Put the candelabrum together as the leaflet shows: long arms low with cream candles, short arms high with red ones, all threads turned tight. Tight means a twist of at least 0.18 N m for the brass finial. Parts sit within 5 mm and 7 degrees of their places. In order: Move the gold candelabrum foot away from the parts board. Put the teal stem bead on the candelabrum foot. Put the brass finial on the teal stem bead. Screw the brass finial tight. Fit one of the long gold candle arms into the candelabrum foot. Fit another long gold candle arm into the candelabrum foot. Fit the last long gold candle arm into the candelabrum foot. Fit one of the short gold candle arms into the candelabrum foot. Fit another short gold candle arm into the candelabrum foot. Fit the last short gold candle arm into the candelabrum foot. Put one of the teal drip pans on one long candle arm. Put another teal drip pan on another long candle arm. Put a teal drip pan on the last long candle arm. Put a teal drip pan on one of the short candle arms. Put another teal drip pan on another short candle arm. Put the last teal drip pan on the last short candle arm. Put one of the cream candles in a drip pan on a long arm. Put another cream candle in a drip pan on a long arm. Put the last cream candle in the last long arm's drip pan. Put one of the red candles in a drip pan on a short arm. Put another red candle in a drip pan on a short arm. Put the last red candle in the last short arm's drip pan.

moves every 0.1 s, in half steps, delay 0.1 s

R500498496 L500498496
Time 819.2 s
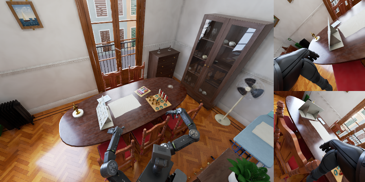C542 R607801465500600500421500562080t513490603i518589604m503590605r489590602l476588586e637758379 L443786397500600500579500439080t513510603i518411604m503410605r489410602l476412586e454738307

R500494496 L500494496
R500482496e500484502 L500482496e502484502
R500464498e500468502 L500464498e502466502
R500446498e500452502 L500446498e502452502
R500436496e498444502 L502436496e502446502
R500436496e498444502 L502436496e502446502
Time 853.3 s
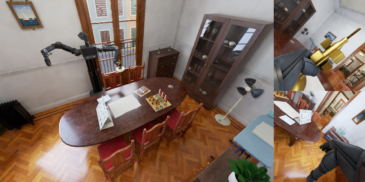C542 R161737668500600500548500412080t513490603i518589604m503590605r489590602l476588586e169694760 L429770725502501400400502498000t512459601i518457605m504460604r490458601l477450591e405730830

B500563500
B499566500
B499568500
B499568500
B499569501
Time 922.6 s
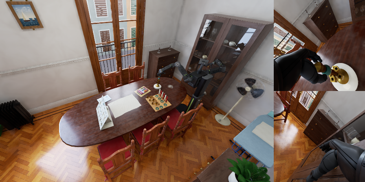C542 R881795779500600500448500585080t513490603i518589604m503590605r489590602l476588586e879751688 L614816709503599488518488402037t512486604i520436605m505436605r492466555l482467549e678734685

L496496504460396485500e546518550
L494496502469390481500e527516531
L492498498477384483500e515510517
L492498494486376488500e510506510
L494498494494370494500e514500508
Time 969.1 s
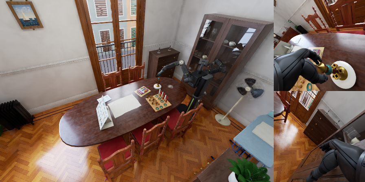C542 R881795779500600500448500586080t513490603i518589604m503590605r489590602l476588586e879751688 L614813709508600500599492510040t513487604i520434605m505435605r492466556l482467550e698734696

L502500498499478518500
L500500496498490508500
hold
hold
L500500498t500495500i500505500m500504500
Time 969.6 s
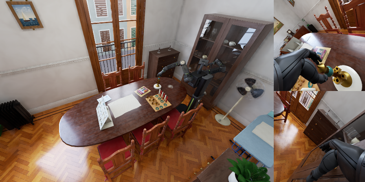C542 R881795779500600500448500585080t513490603i518589604m503590605r489590602l476588586e879751688 L614813709500600499598500520040t513487604i520434605m505435605r492466556l482467550e703737700

hold
Lt500495500m500504500
Lt500496500i500504500m500504500
Lt500496500i500504500m500504500
Lt500496500i500504500m500504500
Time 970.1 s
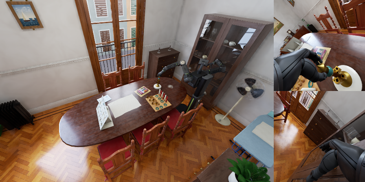C542 R881795779500600500448500585080t513490603i518589604m503590605r489590602l476588586e879751688 L614813709500600499598500520027t513481605i520441605m505441605r492466556l482467550e703737700

Lt500496500i500504500m500504500
Lt500496500i500499500m500499500
Lt500494498i499503499m500502499l500500499
Lt501483495i499508498m500508497r500500498l500500498
Lt503474490i498514496m499513495
Lt503473489i498515495m499514494r500500497l501500498
Lt503473489m499514495l501500498
Li498515496r500500498
Lr500500498l500500498
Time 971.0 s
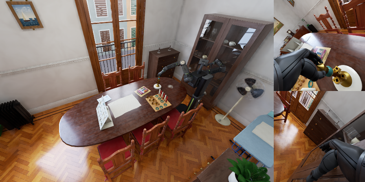C542 R881795779500600500448500585080t513490603i518589604m503590605r489590602l476588586e879751688 L614813709500600499598500520020t513476604i520444605m504444605r492467552l483467547e703737700

Lt503473489r500500498l500500498
hold
Li498514495r500500498l500499498
hold
L498502496500512500500
L498502496500524500500r500499498l500499499e475464467
L498504496502536500500
L500506498502546498500
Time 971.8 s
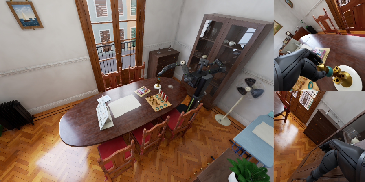C542 R881795779500600500448500585080t513490603i518589604m503590605r489590602l476588586e879751688 L614814709500600499599500512020t514477604i520444605m504444605r492466548l482466544e700733696

L500506498502552498500e456452441
L500506498500556498500t499472489m501512495r499499499l500499499e464466451
L500504498500556498500e469476461
L500504498500556500500e469482465
L498504500500556500500e465484463
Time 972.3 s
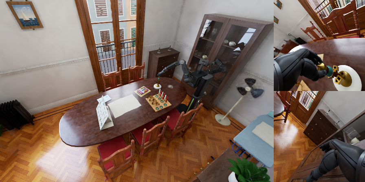C542 R881795779500600500448500585080t513490603i518589604m503590605r489590602l476588586e879751688 L614814709501600499597499475020t516476604i520443605m505444605r491465547l482465542e692725686

L498504500502558500500t497473489i498515495r500499500e461486461
L500504500502558500500e459488459
L500504500502558500500
L500504500500558500500
L500504500500560498500t494473489
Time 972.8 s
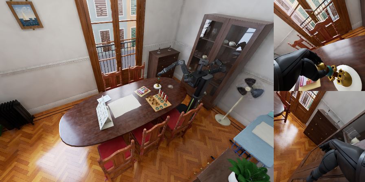C542 R881795779500600500448500585080t513490603i518589604m503590605r489590602l476588586e879751689 L614814709500600499579500439020t517476604i519443605m504445605r491464547l482465542e685722677

L500504500500560498500
L502504500502558498500
L502504500502550498500t491473488i499516495m501511495
L500504500502538498500
L500504498500524500500t489474488
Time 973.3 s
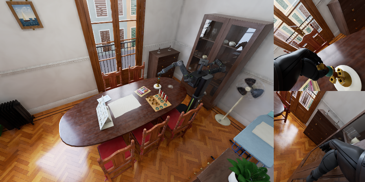C542 R881795779500600500448500585080t513490603i518589604m503590605r489590602l476588586e879751688 L614814709500600499550499414018t519476604i520444605m504445605r491464547l482465542e677723671

L500504498500514500500
Lt488474489i498513496m500513495
hold
Lt487474489i498512496
hold
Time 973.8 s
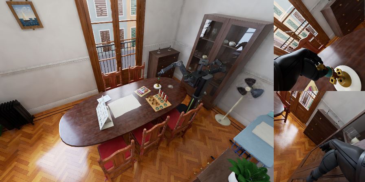C542 R881795779500600500448500585080t513490603i518589604m503590605r489590602l476588586e879751688 L614814709500600499544499410018t518475604i520445605m505444605r491464547l482465542e676723671

Lt495487496i499506498m500507497
Lt501500500i501500500m500501500
Lt500501500i500499500m500499500
Lt499502500i500499500m500498500
Lt498502500i500498500m500498500
Lt498502500i500498500m500497500
Lt496509500i500491500m501492500r500500502l500501503
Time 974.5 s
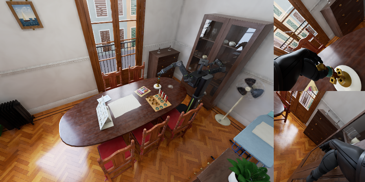C542 R881795779500600500448500585080t513490603i518589604m503590605r489590602l476588586e879751688 L614814709500600499543499410024t519479604i520442605m504442605r491464547l482465542e676724671

Lt495509500i500493500m501493500r500501503
Lr500502506l501502505
Lt497502500l500501502
Li500499500r500500503l501502503
Lr500500502
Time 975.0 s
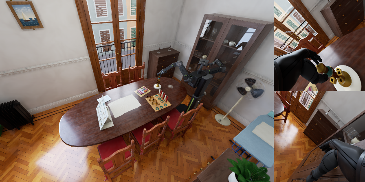C542 R881795779500600500448500585080t513490603i518589604m503590605r489590602l476588586e879751688 L614814709500600499543499410040t513487604i520435605m505434605r491466553l482467548e676724671

L500498498t499500500r500500502l501501502
L500494498l500500501
Lr500500501
Ll500499501
hold
hold
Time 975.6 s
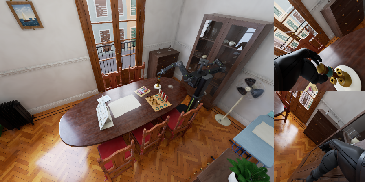C542 R881795779500600500448500585080t513490603i518589604m503590605r489590602l476588586e879751688 L614814709500600499543499410040t513487604i520434605m505434605r492466555l482467550e676723671

Lt500495500i500505500m500505500
hold
Li500505500m500505500
Lt500496500i500505500m500505500
Li500505500m500505500
Lt500496500i500505500m500505500
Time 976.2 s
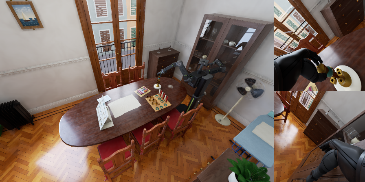C542 R881795779500600500448500585080t513490603i518589604m503590605r489590602l476588586e879751688 L614814709500600499543499410027t513481604i520441605m505441605r492466555l482467550e676723671

Lt500496500i500505500m501500500
Lt500499500i499500500m500499500
L500498496t500490498i499505499m500506498r500500499l500500499
Lt501480494i498510497m499512496r500500497l500500498
Ll501500498
Lt502480494i499512497m499512496l501500498
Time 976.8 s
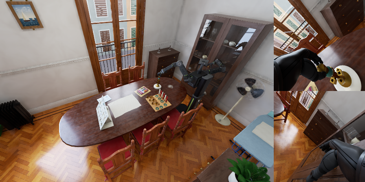C542 R881795779500600500448500585080t513490603i518589604m503590605r489590602l476588586e879751688 L614814709500600499543499410021t513478604i520445605m505444605r492466553l482467549e676723671

Lr500500498l501500498
Lm500511496r500500498
Lr500500498l500500498
hold
Lt501480493i498510496r500500498l500500498
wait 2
L500500496500510500500r500499498l500499499
L500502496500520500500
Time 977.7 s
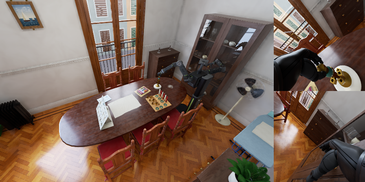C542 R881795779500600500448500585080t513490603i518589604m503590605r489590602l476588586e879751688 L614814709500600499543499410020t513478604i520445605m505444605r492466549l482467544e676723671

L500504496500532500500
L500504496500540500500t501479493i498512497m500512496r500499499l500499499e478518499
L500504496500548498500t500476492i498513496m500513495e478524509
L500504496500550498500t499474490i498515495m500514494e479530517
L500504496500552498500t498473489i498516494r499499500e479532521
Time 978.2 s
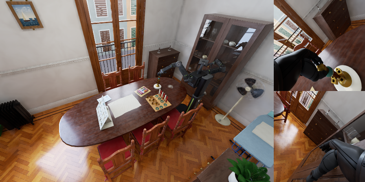C542 R881795779500600500448500585080t513490603i518589604m503590605r489590602l476588586e879751688 L614814709500600499518499402020t517477604i520445605m505445605r492465547l482465543e672727671

L500504496500550500500t496473489m500514494e481532521
L502504496500542500500t494473489e485530522
L504504496500534500500
Lt491474489
hold
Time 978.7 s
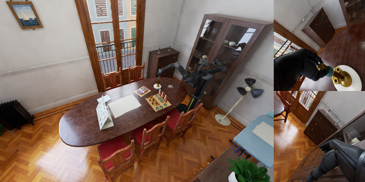C542 R881795779500600500448500585080t513490603i518589604m503590605r489590602l476588586e879752688 L614814709500600499489499401018t521476604i520445605m504446605r491464547l482465543e670732674

Lt489474489m500512495
L502502496500504498500
Lt488474489
hold
Lt487475489m502513494
